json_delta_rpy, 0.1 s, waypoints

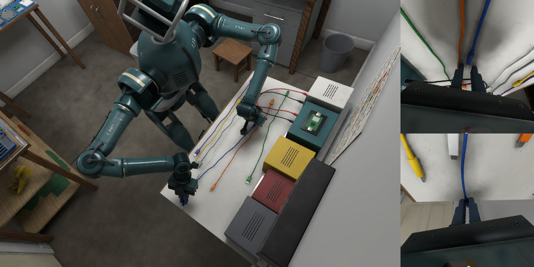R 368 -431 34, 15 -44 -89, 95 32 0, 9. L 426 81 15, 7 45 -89, -99 15 0, 17. Base. Camera 671 -477 982, -40 31 -86, 80 59 -15

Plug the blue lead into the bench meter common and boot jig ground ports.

{"right": {"position": {"x": 0.3, "y": -0.3, "z": -0.3}, "rotation": {"roll": 0.1, "pitch": 0.0, "yaw": 0.0}, "grip": 0.00}, "left": {"position": {"x": -3.2, "y": -26.5, "z": -1.0}, "rotation": {"roll": 0.1, "pitch": -0.3, "yaw": -0.3}, "grip": 0.15}, "base": {"forward": 0.2, "left": 0.0, "turn_left": 0.0}}
